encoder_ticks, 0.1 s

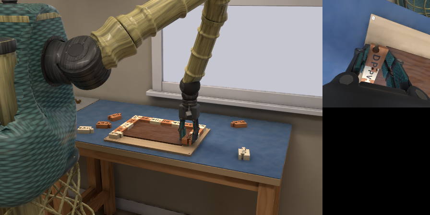R joints 134 41 -1 121 -81 -26 52, 551 -427 53, 0 1 -100, 10 100 1, 43. Torso joints 718. Base. Camera -841 -752 678, 90 29 -33, 30 -95 -1
3574,2518,2033,3429,1131,1747,2641,43,718,0,0,2048

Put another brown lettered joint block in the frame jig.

3566,2516,2033,3427,1123,1754,2649,34,718,0,0,2048
